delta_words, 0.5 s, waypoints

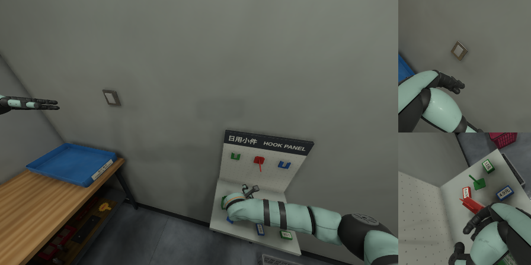R 226 568 360, 21 25 95, 54 78 -32, 9, tips 15 24 90, 15 55 92, 6 37 62. L -375 127 304, 85 26 47, 53 -30 -79, 81, tips 13 10 103, 18 -89 104, 3 -89 105. Base. Camera 751, 0 57 82, 100 0 0

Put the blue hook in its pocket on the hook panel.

R left 34 down 43 near 33 tipnear 21 ccw 25 tipright 20 close 1t500500500i500499500m500500500 L right 0 B500500500
